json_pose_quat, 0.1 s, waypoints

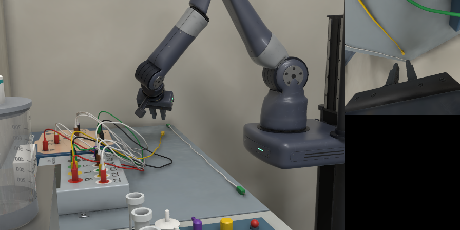R 429 -175 954, -25 -68 -69, 90 -43 10, 21. Base. Camera 718 1205 1237, -23 -95 -20, -97 24 -2
{"arm": {"position": [0.429, -0.175, 0.954], "rotation": [0.248, 0.786, 0.475, -0.308], "gripper": 0.021}, "base": [0.000, 0.000, 0.000]}

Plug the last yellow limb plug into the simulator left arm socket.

{"arm": {"position": [0.411, -0.218, 0.912], "rotation": [0.254, 0.733, 0.522, -0.354]}, "base": [0.000, 0.000, 0.001]}
